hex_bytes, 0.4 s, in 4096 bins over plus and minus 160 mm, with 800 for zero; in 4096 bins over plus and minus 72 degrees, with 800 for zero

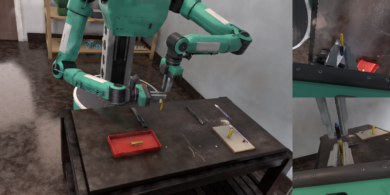R 165 529 932, 98 0 22, 22 1 -98, 9. L 172 489 934, -1 100 1, 47 1 -88, 16. Base. Camera 641, 8 51 86, 99 -17 0

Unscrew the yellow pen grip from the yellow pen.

800800800800800800FFB7F88008087F47FED00D9D800800800
